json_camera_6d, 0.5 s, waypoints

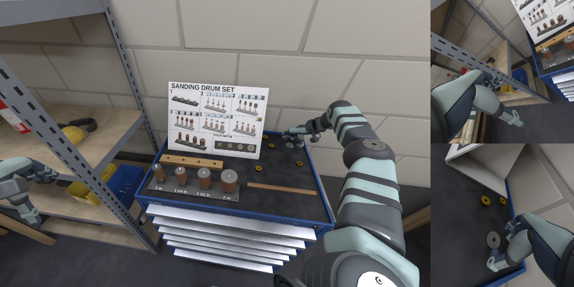R 362 -2 779, 0 74 67, -66 -50 55, 30, tips 13 10 91, 13 69 92, 5 37 62, -8 34 56. L -319 95 302, 0 72 69, 39 64 -66, 81, tips 13 10 103, 18 -89 104, 3 -89 105, -11 -90 102. Base. Camera 549, 0 -73 -68
{"right": {"position": [0.362, -0.002, 0.779], "rotation": [-0.748, 0.448, -0.489, -0.663, -0.504, 0.553], "gripper": 0.030, "thumb": [0.013, 0.010, 0.091], "index": [0.013, 0.069, 0.092], "middle": [0.005, 0.037, 0.062], "ring": [-0.008, 0.034, 0.056]}, "left": {"position": [-0.319, 0.095, 0.302], "rotation": [0.920, -0.273, 0.282, 0.392, 0.636, -0.665], "gripper": 0.081, "thumb": [0.013, 0.010, 0.103], "index": [0.018, -0.089, 0.104], "middle": [0.003, -0.089, 0.105], "ring": [-0.011, -0.090, 0.102]}, "base": [0.000, 0.000, 0.000]}

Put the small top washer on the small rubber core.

{"right": {"position": [0.362, 0.013, 0.793], "rotation": [-0.753, 0.445, -0.484, -0.658, -0.512, 0.552], "gripper": 0.030, "thumb": [0.012, 0.010, 0.091], "index": [0.012, 0.069, 0.092], "middle": [0.005, 0.037, 0.062], "ring": [-0.008, 0.034, 0.056]}, "left": {"position": [-0.318, 0.095, 0.302], "rotation": [0.920, -0.273, 0.282, 0.392, 0.636, -0.664], "gripper": 0.081, "thumb": [0.013, 0.010, 0.103], "index": [0.018, -0.089, 0.104], "middle": [0.003, -0.089, 0.105], "ring": [-0.011, -0.090, 0.102]}, "base": [0.000, 0.000, 0.000]}
